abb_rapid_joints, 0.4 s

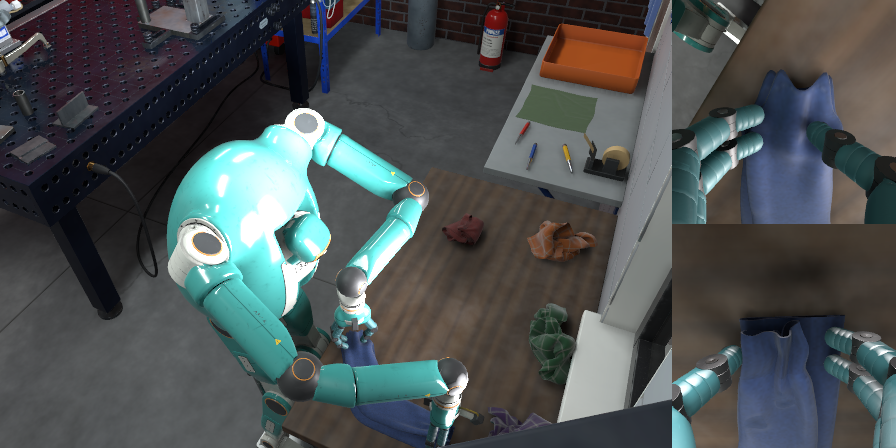R joints 71 37 -65 61 75 -80 125, 567 -202 804, 1 0 -100, 1 -100 0, 60, tips 0 -39 146, 12 38 147, -12 38 147. L joints 74 18 -82 106 -114 86 136, 285 -54 803, 0 0 -100, 84 55 0, 32, tips 0 26 144, 12 -23 146, -12 -23 146. Torso joints 487. Base. Camera 658 -836 2078, -33 63 -70, 91 42 -4
T_ROB_R: MoveAbsJ [70.5,37.4,-64.8,60.5,74.8,-80.1,124.9], vmax, fine, tool0;
T_ROB_R: g_MoveTo 60.4;
T_ROB_R: Set_thumb [0.0,-39.2,145.8];
T_ROB_R: Set_index [11.5,38.2,146.9];
T_ROB_R: Set_middle [-11.5,38.4,146.7];
T_ROB_L: MoveAbsJ [74.4,18.2,-82.1,105.7,-113.7,85.9,135.7], vmax, fine, tool0;
T_ROB_L: g_MoveTo 31.6;
T_ROB_L: Set_thumb [0.0,25.7,144.4];
T_ROB_L: Set_index [11.5,-22.7,145.7];
T_ROB_L: Set_middle [-11.5,-23.5,145.7];
Set_torso [487.0];
Set_base [0.0,0.0,0.0];

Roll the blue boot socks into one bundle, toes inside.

T_ROB_R: MoveAbsJ [72.0,39.2,-64.4,63.1,76.0,-82.2,120.2], vmax, fine, tool0;
T_ROB_R: g_MoveTo 61.0;
T_ROB_R: Set_thumb [0.0,-39.4,145.8];
T_ROB_R: Set_index [11.5,38.5,146.9];
T_ROB_R: Set_middle [-11.5,39.0,146.7];
T_ROB_L: MoveAbsJ [78.1,18.5,-81.7,106.3,-110.2,85.9,122.2], vmax, fine, tool0;
T_ROB_L: g_MoveTo 48.2;
T_ROB_L: Set_thumb [0.0,32.7,145.3];
T_ROB_L: Set_index [11.5,-31.6,146.6];
T_ROB_L: Set_middle [-11.5,-31.5,146.6];
Set_base [0.0,0.1,0.0];
